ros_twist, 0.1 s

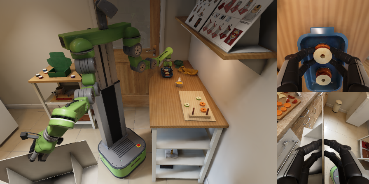R 362 -623 1124, -44 -53 -72, -87 45 20, 0, tips 19 -6 145, 18 8 145, -18 8 145, -18 -6 146. L 49 722 895, 0 0 -100, -76 -65 0, 38, tips 19 26 146, 18 -28 146, -18 -27 146, -18 27 146. Base. Camera 947 -553 1662, -62 56 -55, 70 72 -5

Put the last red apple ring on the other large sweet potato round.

right_twist: {linear: {x: 0.000, y: 0.000, z: 0.000}, angular: {x: 0.00, y: 0.00, z: 0.00}}
right_gripper: {position: 0.000}
right_thumb: {thumb_x: 0.000, thumb_y: 0.000, thumb_z: 0.000}
right_index: {index_x: 0.000, index_y: 0.000, index_z: 0.000}
right_middle: {middle_x: 0.000, middle_y: 0.000, middle_z: 0.000}
right_ring: {ring_x: 0.000, ring_y: 0.000, ring_z: 0.000}
left_twist: {linear: {x: 0.009, y: 0.000, z: 0.008}, angular: {x: 0.00, y: 0.00, z: 0.05}}
left_gripper: {position: 0.043}
left_thumb: {thumb_x: 0.000, thumb_y: 0.026, thumb_z: 0.001}
left_index: {index_x: 0.000, index_y: -0.025, index_z: 0.000}
left_middle: {middle_x: 0.000, middle_y: -0.025, middle_z: 0.000}
left_ring: {ring_x: 0.000, ring_y: 0.025, ring_z: 0.000}
cmd_vel: {linear: {x: 0.000, y: 0.000}, angular: {z: 0.00}}
